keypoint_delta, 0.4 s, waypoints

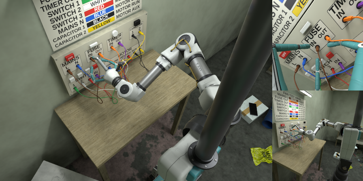R -222 782 795, -66 4 75, 19 97 12, 63, tips 0 -34 176, 37 22 177, -32 18 176. Base. Camera 1036, 1 80 60, 100 -1 0

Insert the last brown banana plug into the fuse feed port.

R550462435505577518529558480t500500500i494496499m501500500 B500500500
